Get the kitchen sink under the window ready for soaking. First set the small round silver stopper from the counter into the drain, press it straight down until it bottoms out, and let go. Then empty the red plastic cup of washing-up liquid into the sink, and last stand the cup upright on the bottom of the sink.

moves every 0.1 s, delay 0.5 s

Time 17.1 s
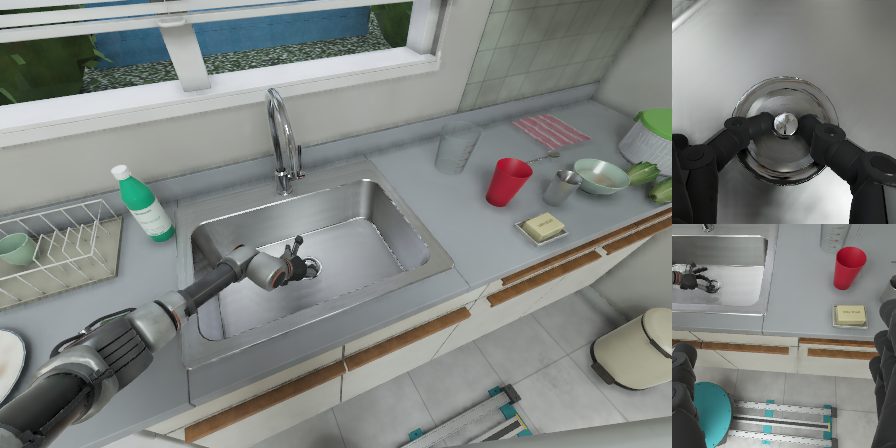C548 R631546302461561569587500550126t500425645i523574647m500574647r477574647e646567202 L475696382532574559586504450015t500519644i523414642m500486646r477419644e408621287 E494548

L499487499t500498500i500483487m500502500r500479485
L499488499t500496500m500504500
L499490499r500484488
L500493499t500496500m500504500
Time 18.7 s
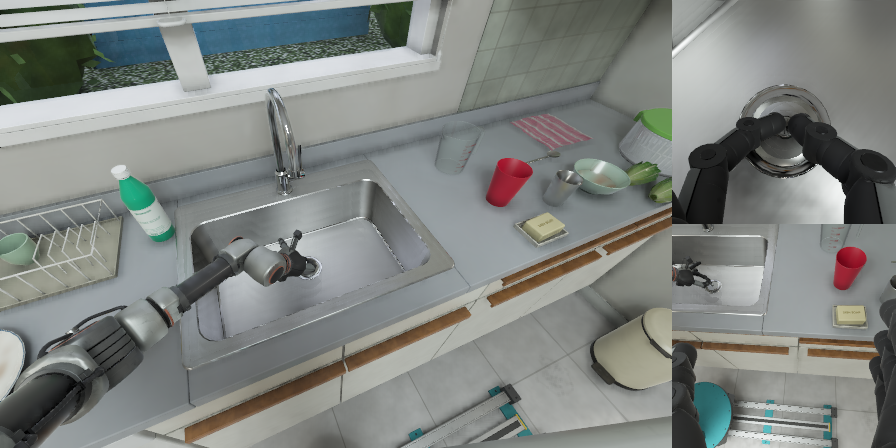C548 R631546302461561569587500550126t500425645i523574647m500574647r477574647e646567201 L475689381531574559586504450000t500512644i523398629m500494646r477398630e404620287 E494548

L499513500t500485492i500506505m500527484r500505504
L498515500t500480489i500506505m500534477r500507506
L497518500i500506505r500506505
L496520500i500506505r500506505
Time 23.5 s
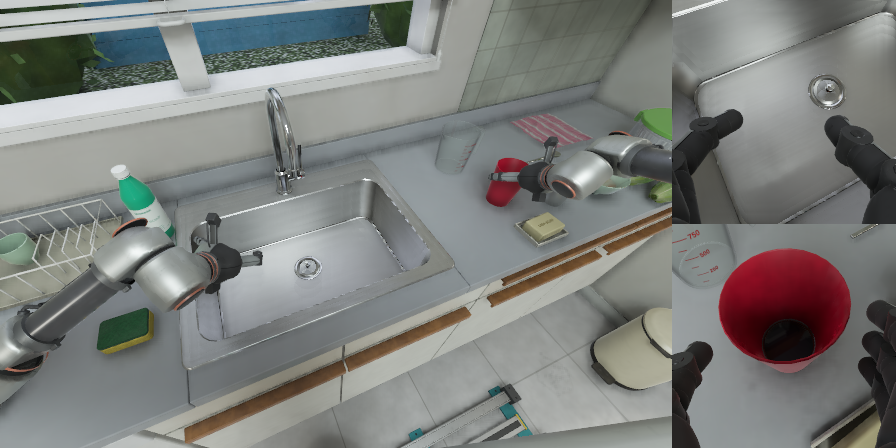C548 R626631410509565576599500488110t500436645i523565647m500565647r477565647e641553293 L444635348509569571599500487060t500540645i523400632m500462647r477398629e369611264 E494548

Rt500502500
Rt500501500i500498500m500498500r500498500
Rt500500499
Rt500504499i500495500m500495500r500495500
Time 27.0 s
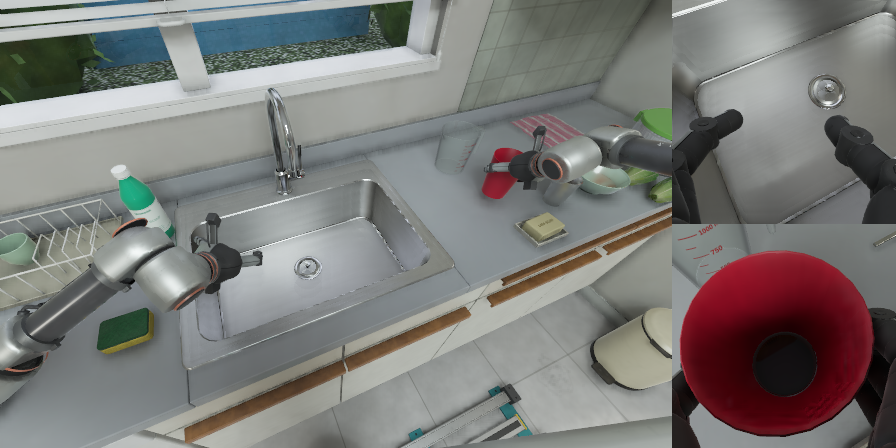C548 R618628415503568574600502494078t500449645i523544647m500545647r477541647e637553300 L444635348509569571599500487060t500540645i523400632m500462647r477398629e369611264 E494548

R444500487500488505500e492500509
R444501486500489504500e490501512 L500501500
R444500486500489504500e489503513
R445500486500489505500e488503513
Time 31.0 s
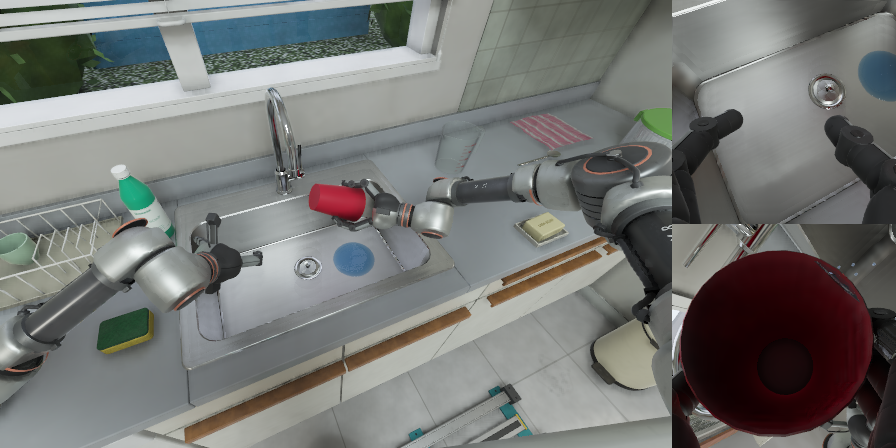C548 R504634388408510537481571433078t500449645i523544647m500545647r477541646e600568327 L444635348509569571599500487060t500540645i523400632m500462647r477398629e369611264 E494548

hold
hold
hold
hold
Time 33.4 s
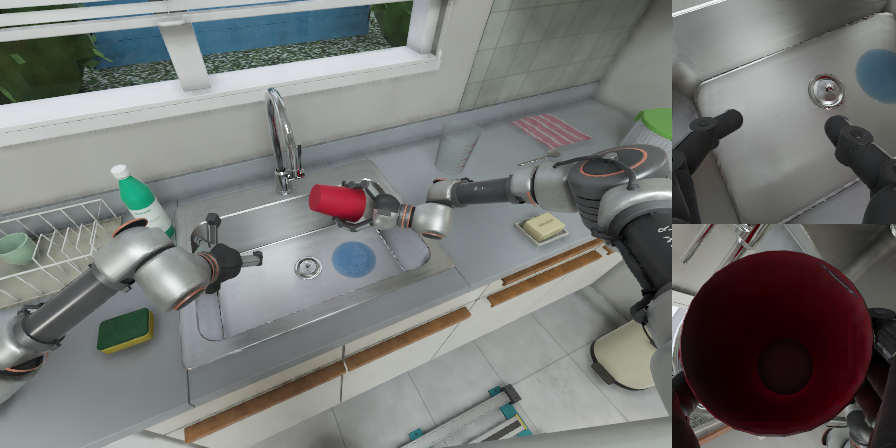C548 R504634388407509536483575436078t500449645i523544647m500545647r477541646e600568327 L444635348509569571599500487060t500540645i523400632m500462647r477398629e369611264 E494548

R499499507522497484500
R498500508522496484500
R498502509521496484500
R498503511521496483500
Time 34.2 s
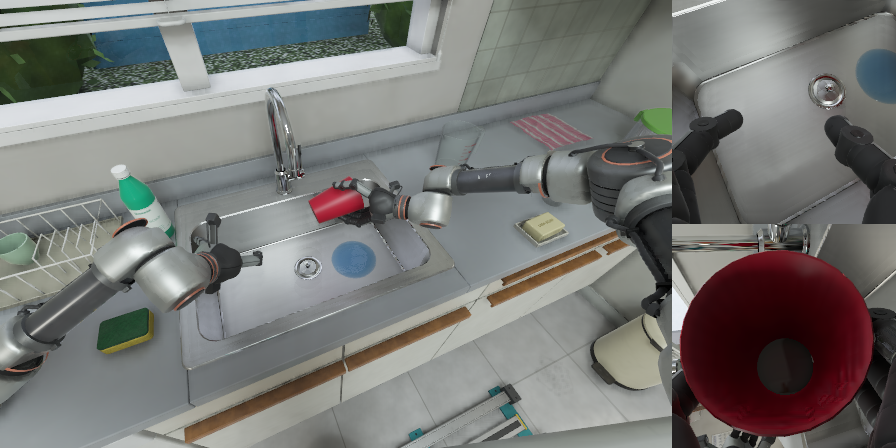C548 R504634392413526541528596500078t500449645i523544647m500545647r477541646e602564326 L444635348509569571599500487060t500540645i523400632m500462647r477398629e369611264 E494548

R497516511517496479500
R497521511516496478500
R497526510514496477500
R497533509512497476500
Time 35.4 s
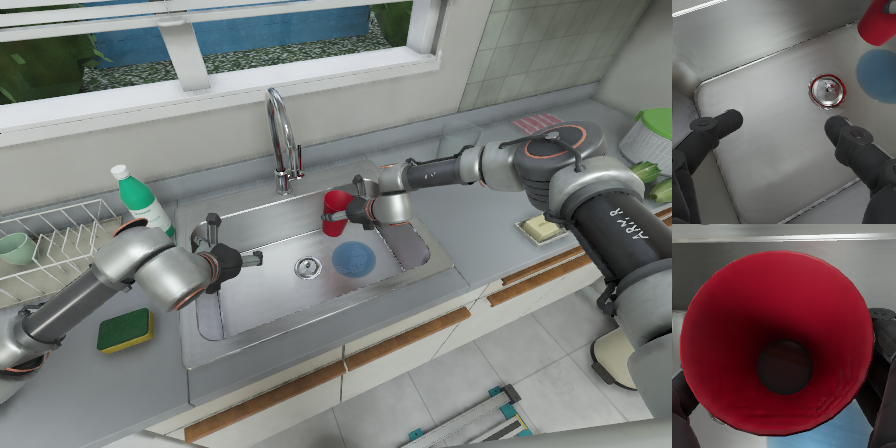C548 R502661405445562556577512562078t500449645i523544647m500545647r477541646e577565334 L444635348509569571599500487060t500540645i523400632m500462647r477398629e369611264 E494548

R500509500
R500508500500501500500
hold
hold
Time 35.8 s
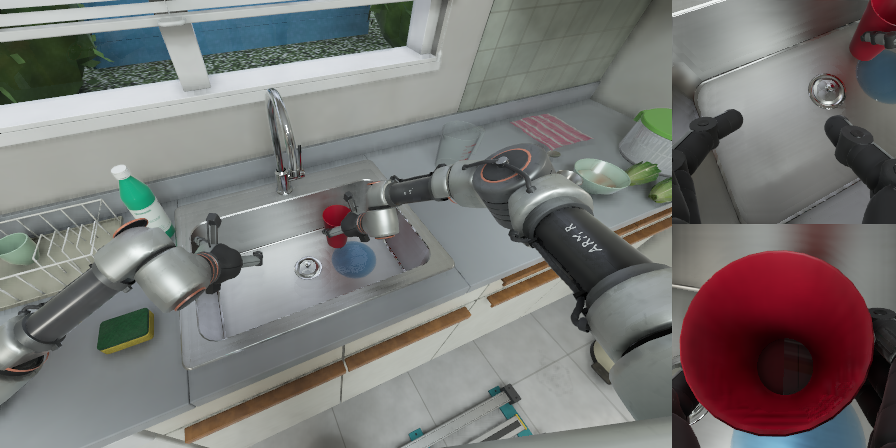C548 R502676406454567558579501561078t500449645i523544647m500545647r477541646e568574333 L444635348509569571599500487060t500540645i523400632m500462647r477398629e369611264 E494548

hold
hold
hold
R500501500
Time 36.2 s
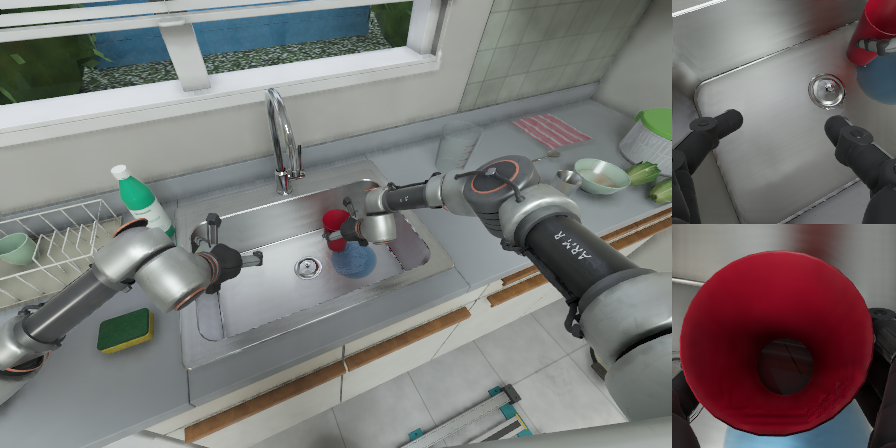C548 R501680406455568559580500561078t500449645i523544647m500545647r477541646e566578332 L444635348509569571599500487060t500540645i523400632m500462647r477398629e369611264 E494548

hold
hold
hold
Rt500506500i500497500m500497500r500497500
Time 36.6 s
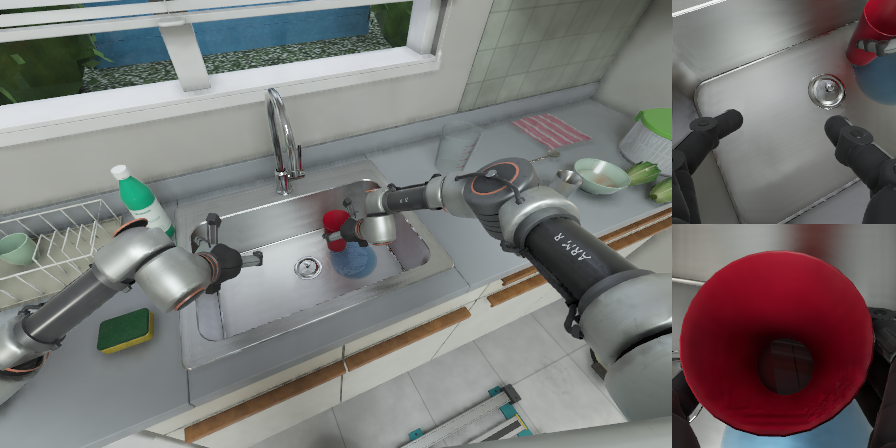C548 R501680406455568559580500560078t500449645i523544647m500545647r477541646e566578332 L444635348509569571599500487060t500540645i523400632m500462647r477398629e369611264 E494548

Rt500501500i500500501m500500501r500500501
Rt500499500i500501500m500501500r500501500
Rt500498500i500502500m500502500r500501500
Rt500498500i500502500m500502500r500502500
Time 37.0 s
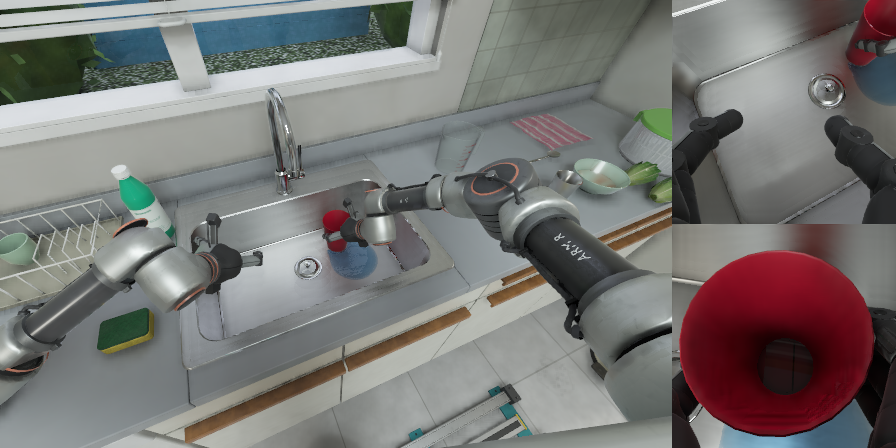C548 R501680406455568559580500560078t500449645i523544647m500545647r477541646e566578332 L444635348509569571599500487060t500540645i523400632m500462647r477398629e369611264 E494548

Rt500497500i500503500m500503500r500503500
Rt500493500i500509500m500508500r500512500
Rt500494500m500509500r500512500
Rt500497500
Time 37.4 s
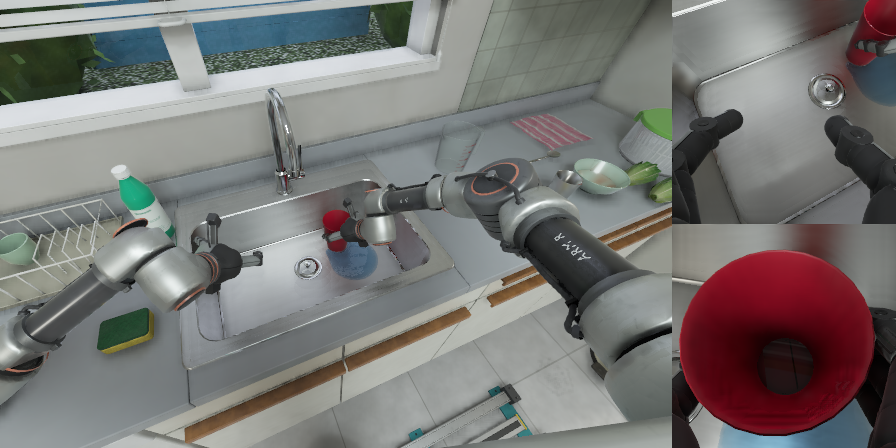C548 R502680406455568559580500560080t500448645i523546647m500546647r477542647e566578332 L444635348509569571599500487060t500540645i523400632m500462647r477398629e369611264 E494548

Ri500503499
hold
hold
R500498499t500496500i500504500m500504500r500505500
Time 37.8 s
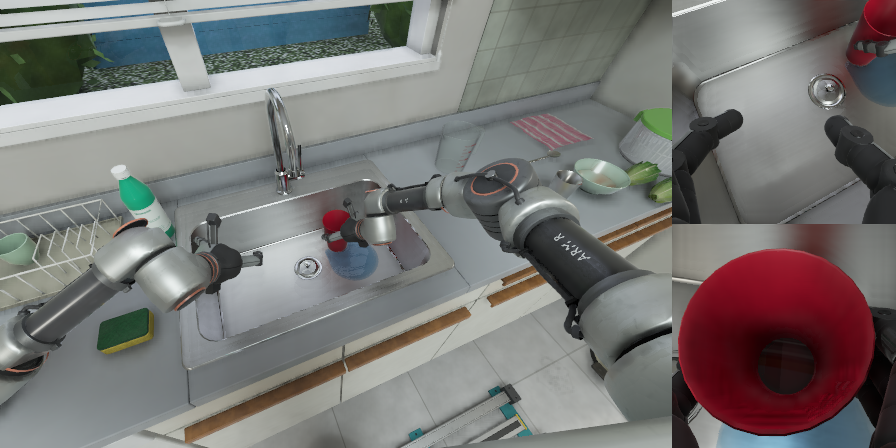C548 R502681406455568559580500560087t500445645i523550647m500550647r477547647e566578332 L444635348509569571599500487060t500540645i523400632m500462647r477398629e369611264 E494548

R501494498t500491500i500510500m500509500r500510500
R502489498t500488501i500509501m500513500r500514500
R503484497i500509500m500510499e518492501
R504477494i500506499e525489501
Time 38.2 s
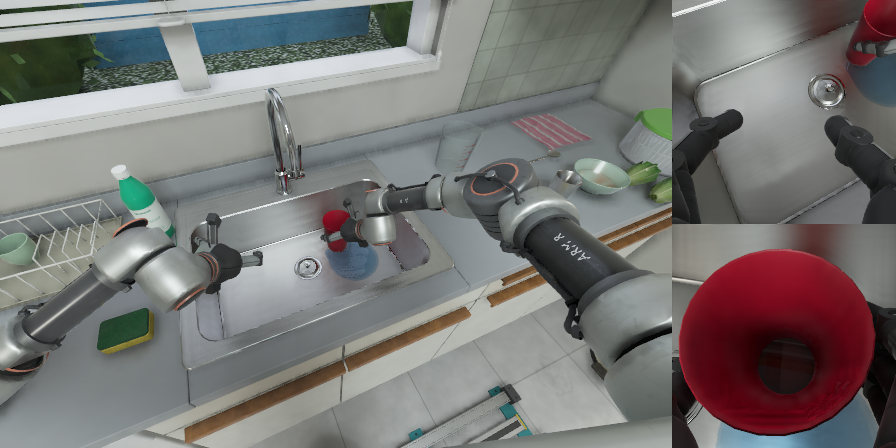C548 R502681406455568559580500560096t500442645i523556647m500556647r477555647e566578332 L444635348509569571599500487060t500540645i523400632m500462647r477398629e369611264 E494548

R507471492t500497500i500504500e528482501
R508465489501500501500t500498499m500501500e530477500
R509461487t500498499i500501500e533476498
R511458485501500501500e534474496
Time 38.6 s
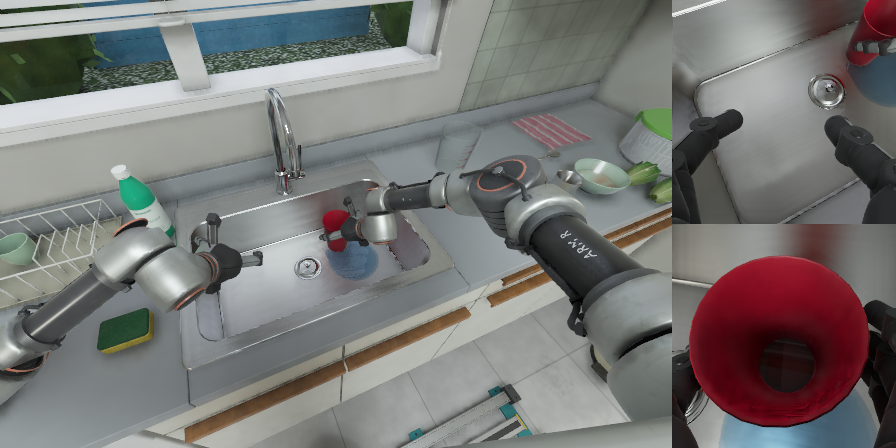C548 R502678405456568559580500560112t500435645i523564647m500565647r477565647e568576332 L444635348509569571599500487060t500540645i523400632m500462647r477398629e369611264 E494548

R513458483
R514458482501500501500
R514459481501500501500
R514461482501499501500
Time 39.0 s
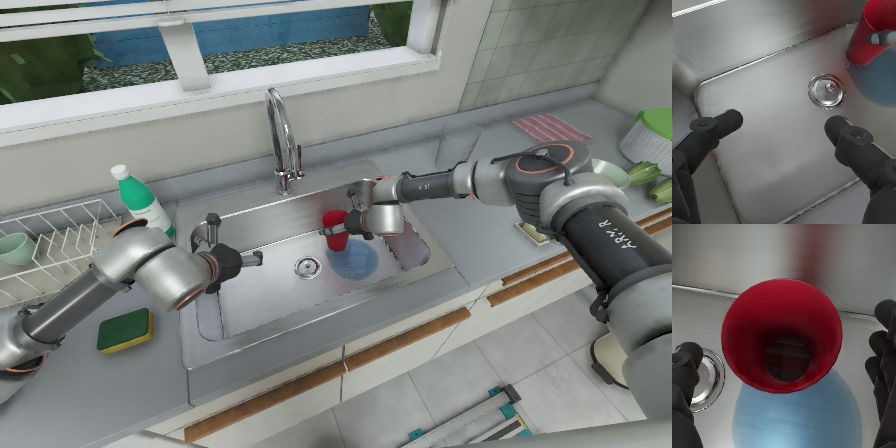C548 R504666402455567559580500560123t500429646i523571647m500570646r477571647e581569332 L444635348509569571599500487060t500540645i523400632m500462647r477398629e369611264 E494548

R513464483501499501500e524475489
R510471486
R507480490500500501500
R504489495
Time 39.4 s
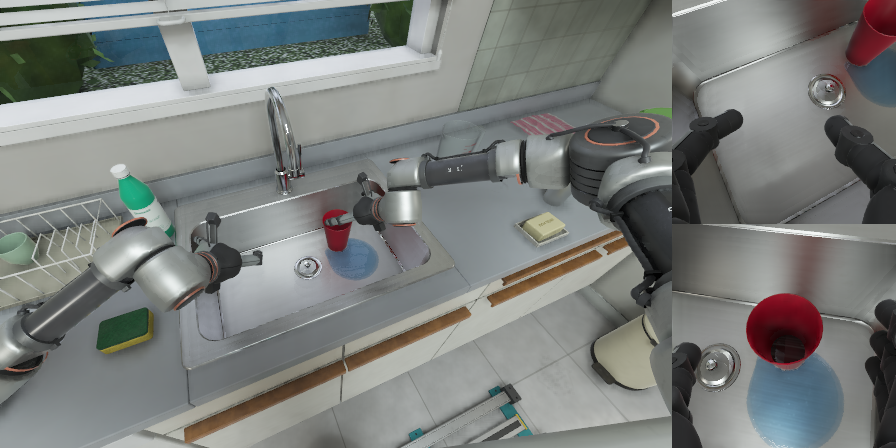C548 R510646394455565561580500560124t500428645i523570647m500571647r477571647e596558329 L444634348509569571599500487060t500540645i523400632m500462647r477398629e369611264 E494548

R502495499500500500500
hold
hold
hold
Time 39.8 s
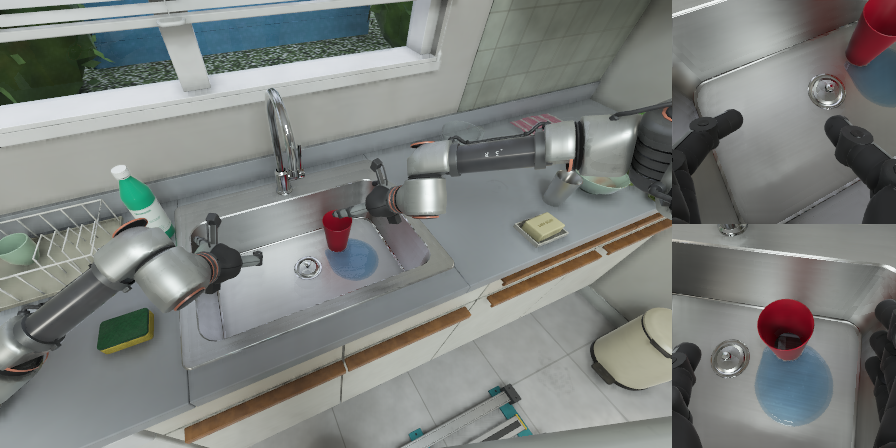C548 R515631387454564562580500560125t500428645i523570647m500571647r477571647e607549325 L444635348509569571599500487060t500540645i523400632m500462647r477398629e369611264 E494548

hold
hold
hold
hold
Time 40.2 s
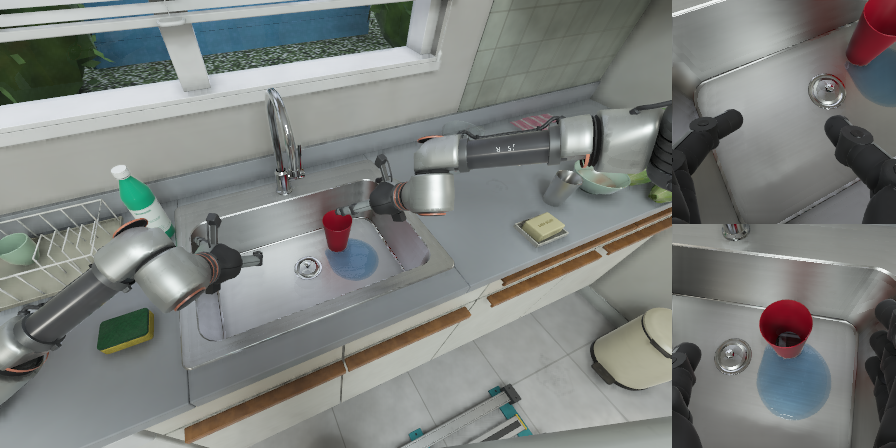C548 R516628386454563562580500560125t500428645i523570647m500571647r477571647e609547323 L444635348509569571599500487060t500540645i523400632m500462647r477398629e369611264 E494548

hold
hold
hold
hold
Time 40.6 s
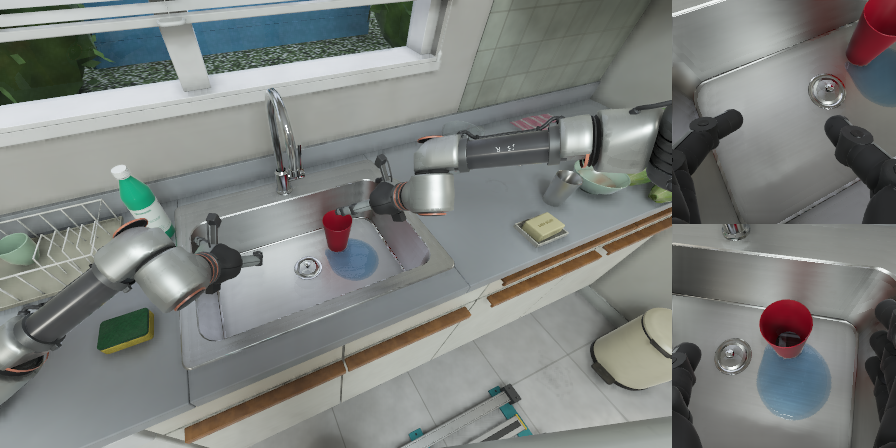C548 R516628386454563562580500560125t500428645i523570647m500571647r477571647e609547323 L444635348509569571599500487060t500540645i523400632m500462647r477398629e369611264 E494548

hold
hold
hold
hold
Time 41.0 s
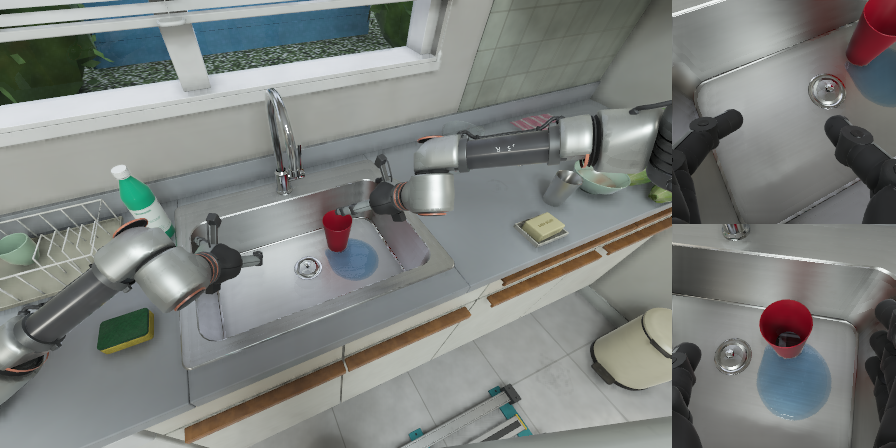C548 R516628386454563562580500560125t500428645i523570647m500571647r477571647e609547323 L444635348509569571599500487060t500540645i523400632m500462647r477398629e369611264 E494548

hold
hold
hold
hold
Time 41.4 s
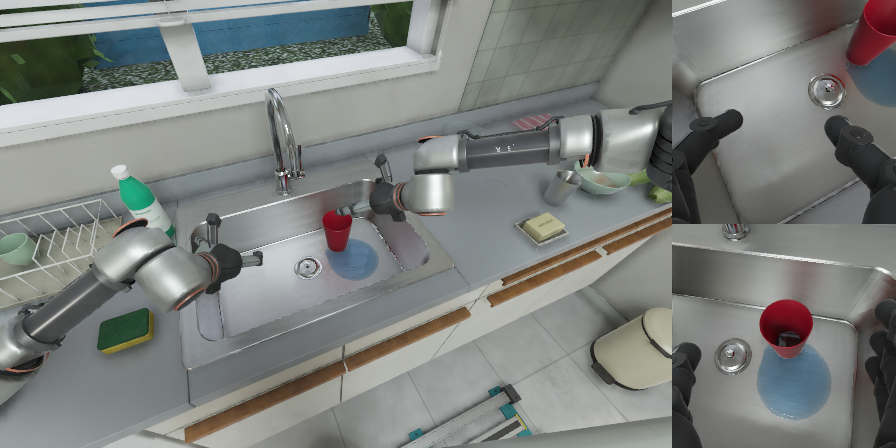C548 R516628386454563562580500560125t500428645i523570647m500571647r477571647e609547323 L444635348509569571599500487060t500540645i523400632m500462647r477398629e369611264 E494548

done
